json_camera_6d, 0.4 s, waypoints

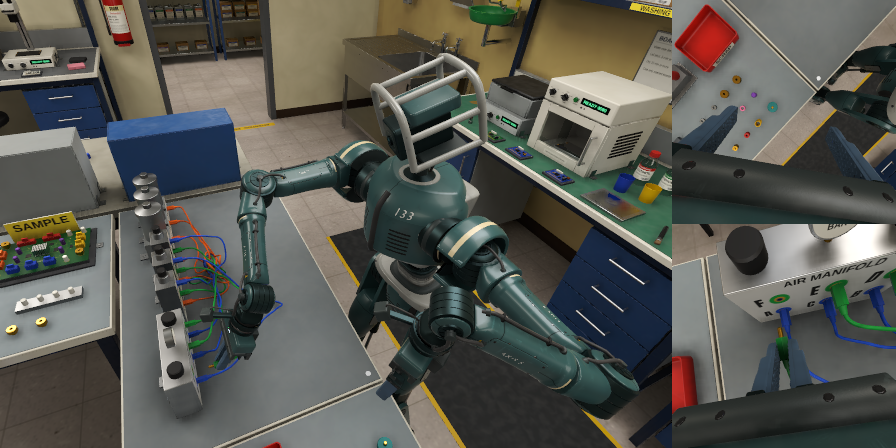R -273 326 924, -49 79 37, -41 -59 70, 12. L 118 264 714, -24 65 72, 59 -49 64, 110. Base. Camera 940, 3 -78 -62
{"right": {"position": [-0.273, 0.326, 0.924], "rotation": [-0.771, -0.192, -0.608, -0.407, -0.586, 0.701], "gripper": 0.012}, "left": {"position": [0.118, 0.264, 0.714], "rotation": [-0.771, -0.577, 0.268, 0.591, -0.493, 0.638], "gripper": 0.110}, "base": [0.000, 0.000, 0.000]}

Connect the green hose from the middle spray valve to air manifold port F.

{"right": {"position": [-0.276, 0.329, 0.924], "rotation": [-0.769, -0.191, -0.611, -0.411, -0.584, 0.700], "gripper": 0.000}, "left": {"position": [0.118, 0.264, 0.714], "rotation": [-0.771, -0.577, 0.268, 0.591, -0.493, 0.638], "gripper": 0.110}, "base": [0.000, 0.000, 0.000]}
